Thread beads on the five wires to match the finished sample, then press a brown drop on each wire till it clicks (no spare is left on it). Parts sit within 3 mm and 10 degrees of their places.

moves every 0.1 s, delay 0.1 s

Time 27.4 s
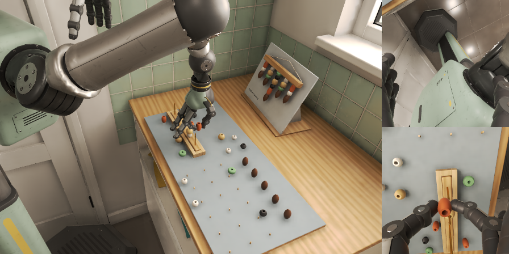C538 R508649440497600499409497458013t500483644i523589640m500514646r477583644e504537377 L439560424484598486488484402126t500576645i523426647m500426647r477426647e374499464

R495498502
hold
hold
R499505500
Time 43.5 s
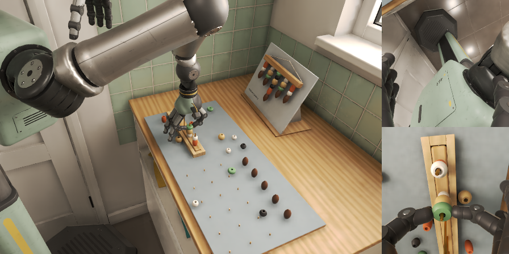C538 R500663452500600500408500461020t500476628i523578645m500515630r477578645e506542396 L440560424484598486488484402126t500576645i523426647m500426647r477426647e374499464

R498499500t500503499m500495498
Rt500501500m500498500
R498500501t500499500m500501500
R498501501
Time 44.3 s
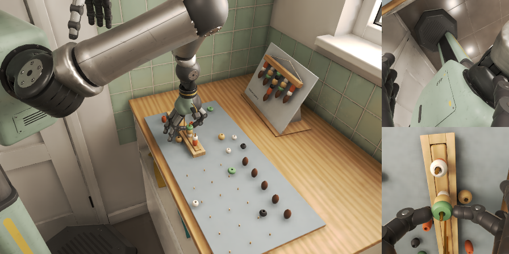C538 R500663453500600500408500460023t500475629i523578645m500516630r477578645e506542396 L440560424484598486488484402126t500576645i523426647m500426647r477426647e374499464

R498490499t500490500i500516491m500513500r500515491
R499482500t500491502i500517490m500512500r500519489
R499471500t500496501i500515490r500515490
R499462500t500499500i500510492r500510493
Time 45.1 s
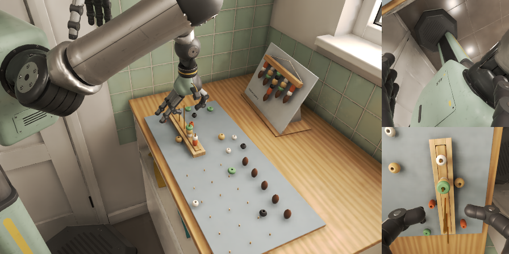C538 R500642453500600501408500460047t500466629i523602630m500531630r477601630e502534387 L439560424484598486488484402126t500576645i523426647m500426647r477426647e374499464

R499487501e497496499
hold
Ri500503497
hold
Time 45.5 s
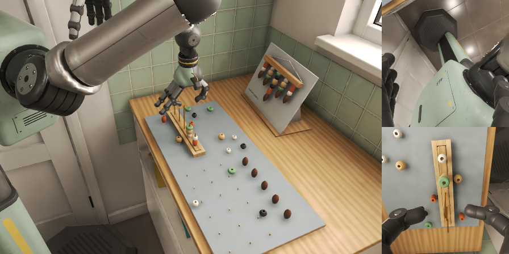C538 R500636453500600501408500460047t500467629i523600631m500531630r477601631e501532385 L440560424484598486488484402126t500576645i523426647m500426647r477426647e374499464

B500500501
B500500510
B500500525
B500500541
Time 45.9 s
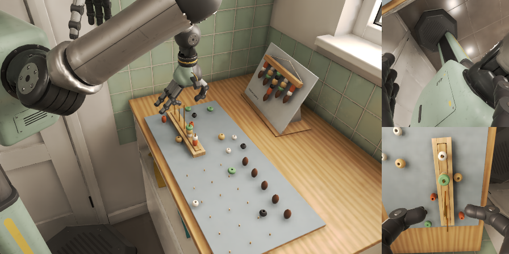C538 R499636454500600501409500459047t500467629i523600631m500531630r477601631e501532386 L440560424484598486489484402126t500576645i523426647m500426647r477426647e374499464

B500500554
B500500563
B500500567
B500500564
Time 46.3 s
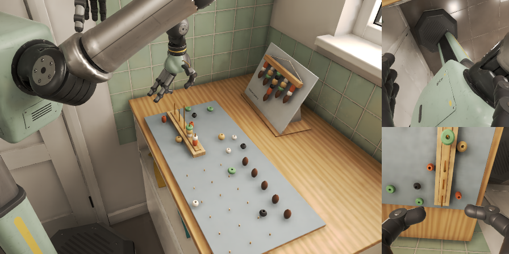C538 R489636476500600500417500444047t500467629i523600631m500531630r477601631e503532406 L436560437487598483507484402126t500576645i523426647m500426647r477426647e365499464

B500500557
B500500544
B500500529
hold
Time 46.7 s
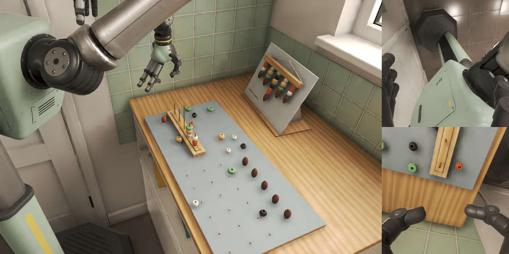C538 R477636494500600500427500432047t500467629i523600631m500531630r477601631e502532429 L430560446490598481522484404126t500576645i523426647m500426647r477426647e356499462

hold
hold
hold
hold
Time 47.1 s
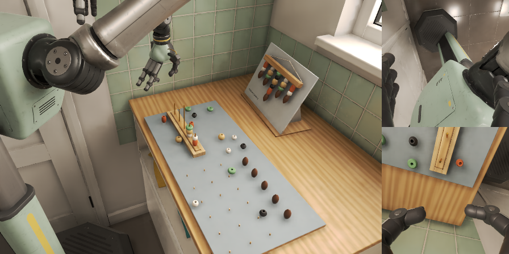C538 R477636494500600500428500431047t500467629i523600631m500531630r477601631e501532431 L430560446490598481523484404126t500576645i523426647m500426647r477426647e355499462

R499500500500501500500
R502504501500507500500
R506511502500514500500
R511519505500517500500
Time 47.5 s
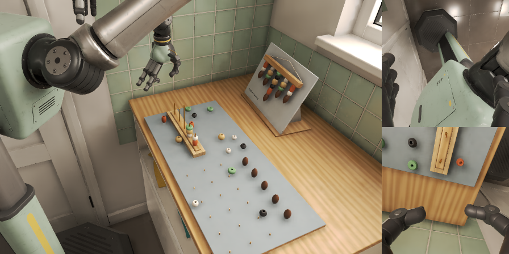C538 R477637495500600500425500434047t500467629i523600631m500531630r477601631e502532431 L430560447490598481523484404126t500576645i523426647m500426647r477426647e355499462

R515525507500517500500
R518530509500517500500
R519533510501517500500
R520533510501517499500
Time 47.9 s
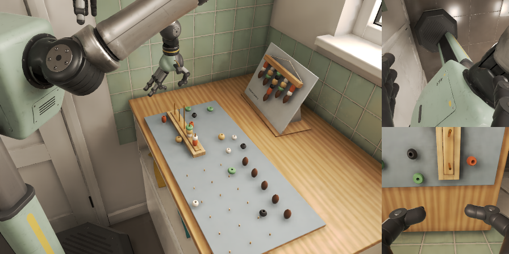C538 R484648498500600500410499456047t500467629i523600631m500531630r477601631e504539436 L430560447490598481523484404126t500576645i523426647m500426647r477426647e355499462

R520533509500518499500
R518531509500517500500
R517529508501517500500
R513522506501517500500
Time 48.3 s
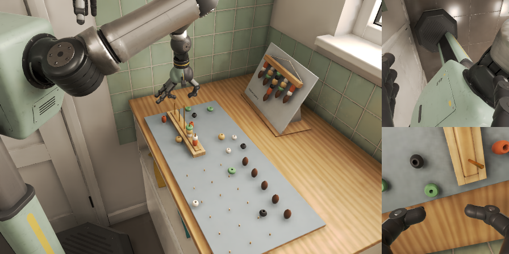C538 R493663502500600499402500481047t500467629i523600631m500531630r477601631e505548442 L430560447490598481523484404126t500576645i523426647m500426647r477426647e355499462

R509515503501516500500
R504507502500510499500e503511502
R500501500500503499500e501506502
hold
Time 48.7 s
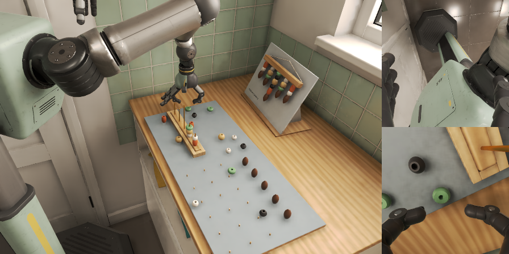C538 R498670504500600499400500503047t500467629i523600631m500531630r477601631e506554444 L430560446490598481523484404126t500576645i523426647m500426647r477426647e355499462

hold
hold
hold
R501508496t500502500i500502498m500497500r500502498
R503517493t500506500m500493500
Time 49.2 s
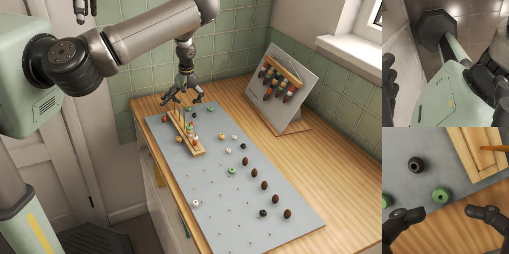C538 R498670504500600499400500503047t500467629i523600631m500531630r477601631e506554444 L430560447490598481523484404126t500576645i523426647m500426647r477426647e355499462

R502520494t500509500m500490500
R500517497t500511500m500489500r500502498e496504509
R498509500t500512500m500488500e495499508
R498503500m500495501e498499503
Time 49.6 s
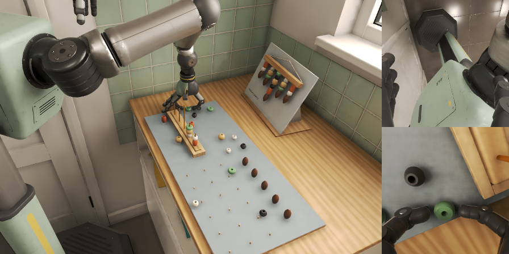C538 R499677502500600499400500503034t500472629i523600632m500524630r477601631e506557446 L430560446490598481523484404126t500576645i523426647m500426647r477426647e355499462

Rt500507500m500495500e499502503
Rt500496499m500498499r500502498
Rt500497498i500499501m500494497r500499501
R498502499t500498498i500494505r500495504
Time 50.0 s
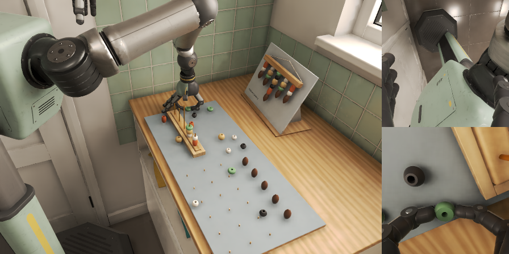C538 R499678502500600500400500503022t500479629i523601631m500518631r477600632e506556446 L430560446490598481523484404126t500576645i523426647m500426647r477426647e355499462

R499496499t500502499i500492506m500493498r500493505
R499489499m500494499r500493505
R499483499t500504499r500493505
R498478498t500505499i500493504m500494498r500493504
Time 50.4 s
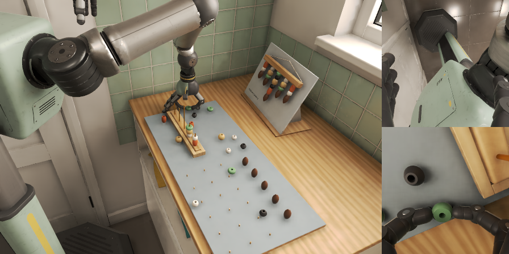C538 R499677502500600499400500503021t500476628i523595635m500515630r477593637e506555446 L430560447490598481523484404126t500576645i523426647m500426647r477426647e355499462

R498469492i500493504r500493504
R497461485i500493504r500495503
R497459473i500493504m500493497r500494503
R496461462500499500500i500493504
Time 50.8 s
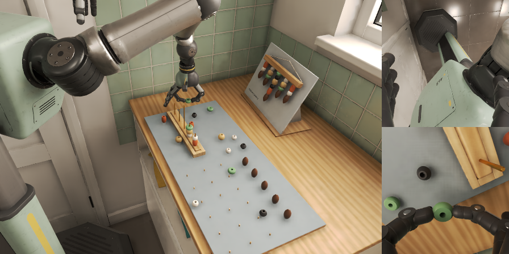C538 R499667500500600500400500503021t500477628i523588639m500516630r477586641e507548439 L430560447490598481523484404126t500576645i523426647m500426647r477426647e355499462

R495465455500492500500i500493503
R494468453499485500500i500494503r500496502
R494470452498482500500e508499449
R495473454499481500500e506505449
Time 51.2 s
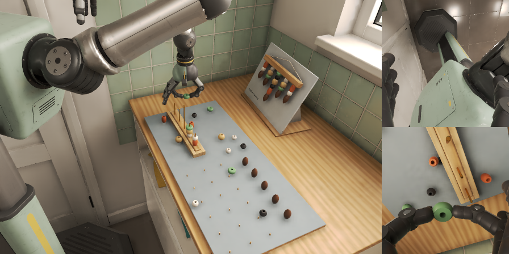C538 R497649481500600501400500491021t500477628i523579644m500516630r477580644e510541417 L430560446490598481523484404126t500576645i523426647m500426647r477426647e355499462

R495479461499480499500e500499459
R496485472499482499500e497495474
R497492485498489500500e498496488
hold
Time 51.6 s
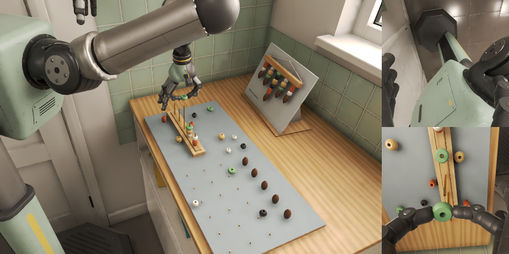C538 R495640465501600501407501464021t500477628i523578645m500516630r477578645e511542398 L430560446490598481523484404126t500576645i523426647m500426647r477426647e355499462

R499500499499499500500
R500499500
hold
R499499499
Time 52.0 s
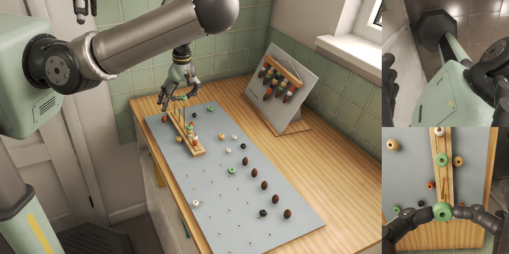C538 R495639464500600500408500460021t500477628i523578645m500516630r477578645e511541397 L430560447490598481523484404126t500576645i523426647m500426647r477426647e355499462

R499505499
R499511499
R499513500
R499511500
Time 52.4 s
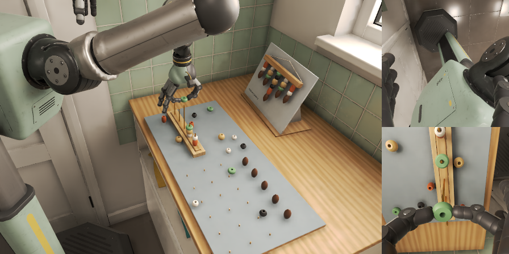C538 R495642464500600500408500460021t500477628i523578645m500516630r477578645e511542398 L430560446490598481523484404126t500576645i523426647m500426647r477426647e355499462

R499509499
R498509499
R498513500
R498519499
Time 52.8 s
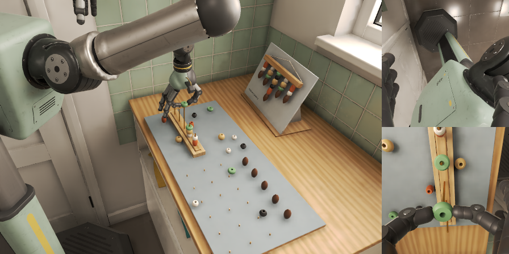C538 R495647464500600500408500460021t500477628i523578645m500516630r477578645e512544400 L430560447490598481523484404126t500576645i523426647m500426647r477426647e355499462

R499526500
R499530500
R499527500
R498520500
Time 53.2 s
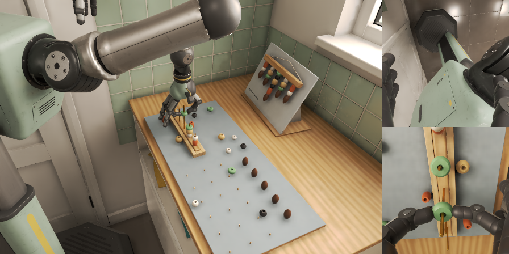C538 R495658464500600499408500460021t500477628i523578645m500516630r477578645e514547405 L430560447490598481523484404126t500576645i523426647m500426647r477426647e355499462

R498510499
hold
hold
hold
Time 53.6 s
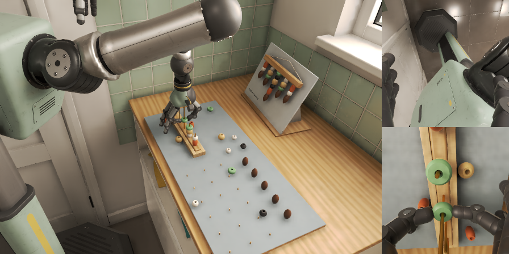C538 R495664464500600500408500460021t500477628i523578645m500516630r477578645e515549407 L430560446490598481523484404126t500576645i523426647m500426647r477426647e355499462

Rt500503500
Rt500499505i500504498m500499504r500504498
Rt500482516i500512494m500519516r500512493
Rt500461518i500514492m500544518r500518489
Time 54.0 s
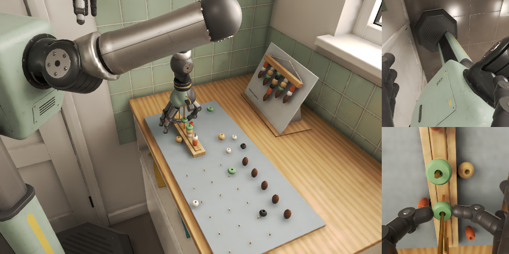C538 R495664464500600500408500460023t500476632i523579644m500516633r477580644e515549407 L430560447490598481523484404126t500576645i523426647m500426647r477426647e355499462

Rt500456512i500517489m500554510r500517489
Rt500464502i500515490r500513491
Rm500520497r500509493
Rt500490497i500506495
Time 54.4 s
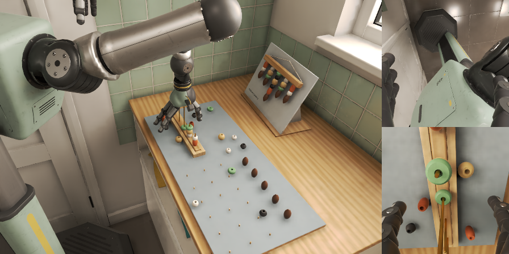C538 R495664464500600500408500460120t500431647i523598633m500570648r477600632e515549407 L430560447490598481523484404126t500576645i523426647m500426647r477426647e355499462

hold
R499498500t500500499m500499499
R499490500t500504500m500495500
R501480499t500507500m500492500
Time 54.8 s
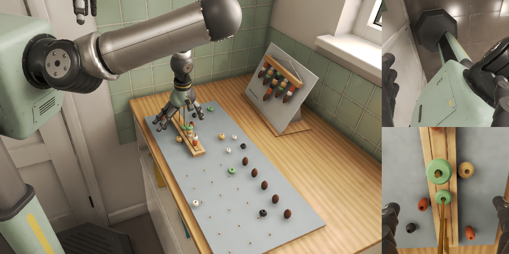C538 R495663464500600500408500460126t500427645i523602629m500572647r477603629e515549407 L430560447490598481523484404126t500576645i523426647m500426647r477426647e355499462

R506470496501499499500t500510500m500490500
R514466493501498499500t500510500m500490500
R526471489500498498500t500509500m500490500
R536482485t500507500m500489500e497499475
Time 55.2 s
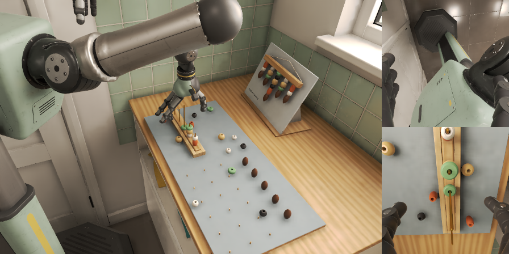C538 R500651462501600501409501458104t500438646i523602629m500560647r477603629e514547398 L430560446490598481523484404126t500576645i523426647m500426647r477426647e355499462

R542494484500499499500t500506499m500489499e497500477
R545503483500498499500t500506499m500489499e495494484
R545510482500498498500t500507499m500489500e496496488
R545513483t500508500m500489501
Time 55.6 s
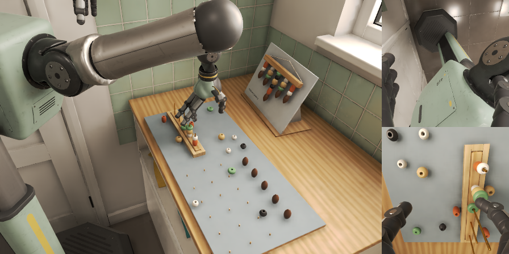C538 R519650455502600501410502456084t500445645i523602629m500547646r477603629e512547388 L430560446490598481523484404126t500576645i523426647m500426647r477426647e355499462

R543516483501499498500t500508500m500489501
R542518483501498498500t500509500m500488500
R540520484500498498500t500509500m500495500
R536521486500498498500t500509500m500495500
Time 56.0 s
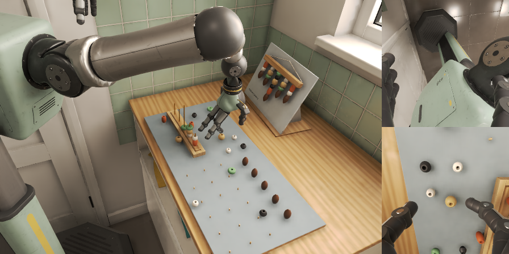C538 R538658448504600502411504454062t500453645i523602629m500534647r477603629e512550384 L430560446490598481523484404126t500576645i523426647m500426647r477426647e355499462

R526519490t500509500m500497500
R515516494t500510500
R506509496501500499500t500501500m500497500
Rt500503499i500497502m500492498r500498501
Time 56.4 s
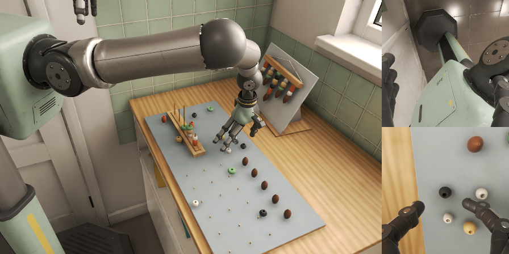C538 R548666444505600502412505452049t500463645i523602629m500530647r477603629e514555385 L430560447490598481523484404126t500576645i523426647m500426647r477426647e355499462

Rt500502500i500501500m500500499r500500499
Rt500505500m500502500r500501499
Rt500502500i500501499m500501500r500501499
Rt500504499i500496503m500494499r500498502
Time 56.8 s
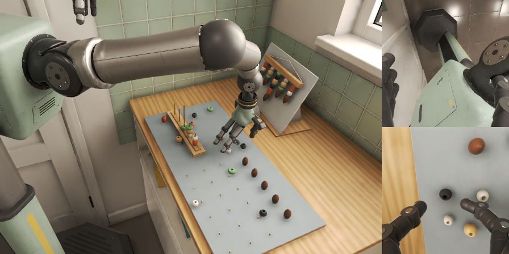C538 R548666444505600503412506452045t500465645i523602629m500528646r477602629e514555385 L430560446490598481523484404126t500576645i523426647m500426647r477426647e355499462

R499504499t500503500i500500501m500497500r500500501
R499514499t500506500m500495501
R499519499t500508500i500502498m500494501
R499517499t500510500m500491500
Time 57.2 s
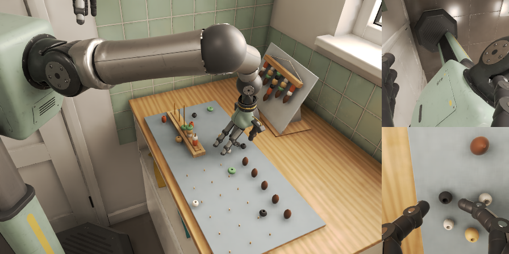C538 R548671444505600503412506452036t500470645i523602630m500524646r477602630e515558385 L430560446490598481523484404126t500576645i523426647m500426647r477426647e355499462

R499510500t500511500m500495500r500501499
R498504499t500511500i500501500m500495500
Rt500504500
Rt500505500m500496501
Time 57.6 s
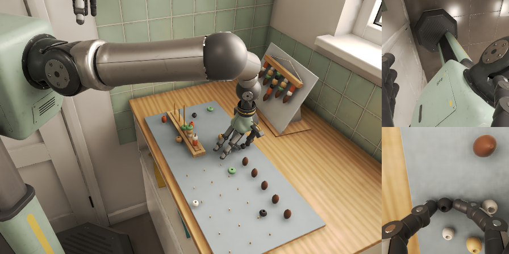C538 R549674444505600503412506453020t500480645i523603629m500518646r477601631e516562386 L430560446490598481523484404126t500576645i523426647m500426647r477426647e355499462

R500499500t500502499i500499501m500498499r500501499
R500495500t500505498i500497503m500493497r500499501
R499489499t500508497i500494505m500487495r500496504
R498482499i500494505m500488496r500493506
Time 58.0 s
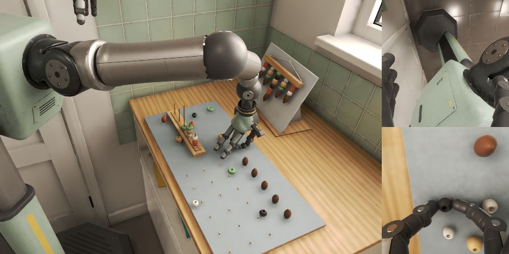C538 R549673444505600503412506453016t500482645i523602630m500516646r477600632e516561386 L430560447489598481523484404126t500576645i523426647m500426647r477426647e355499462

R493476500i500494505r500492506
R486473503t500508497i500494505r500494505
R476472507500501500500i500494505r500494504
R466473511500502500500i500494504r500495504
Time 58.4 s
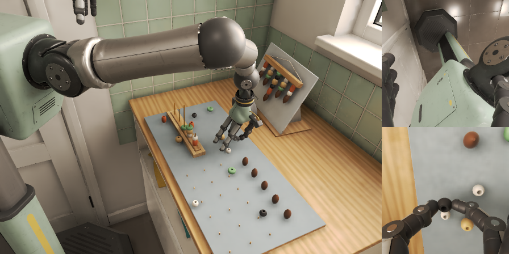C538 R545663445506600503412506453015t500482645i523594636m500515646r477592638e514554384 L430560446490598481523484404126t500576645i523426647m500426647r477426647e354499462

R460474514500502500500
R458475514i500497502r500496502
R457477514499502500500i500495503r500498501e498489507
R456478515e498488510
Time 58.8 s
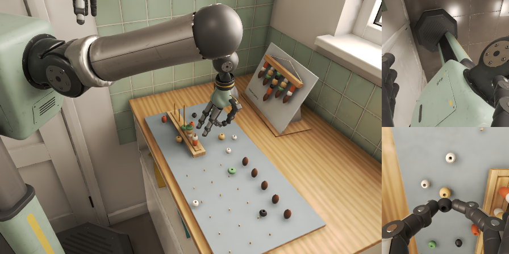C538 R528652452506600503411507455015t500482645i523589640m500516646r477586642e512548384 L430560447490598481523484404126t500576645i523426647m500426647r477426647e355499462

R456478516500502501500i500497502r500497502e498488512
R456479516500502501500i500497501e497486514
R457479515500502500500
R457480514r500500499
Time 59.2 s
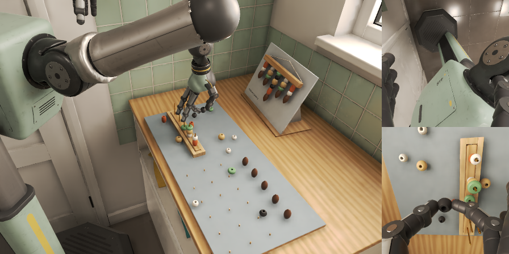C538 R512644458506600502410507458015t500482645i523585642m500516646r477584643e510542389 L430560447490598481523484404126t500576645i523426647m500426647r477426647e355499462

R463482513500501501500i500496502r500501499
R471487509500501501500i500495502r500500499
R482492506r500497502
R492496502
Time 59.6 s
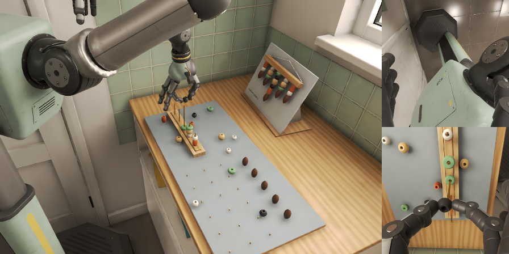C538 R496637464507600502409507459015t500482645i523579644m500516646r477583643e507534397 L430560447490598481523484404126t500576645i523426647m500426647r477426647e355499462

Rr500496502
R499499499r500499500
hold
R499502500501500499500r500499500
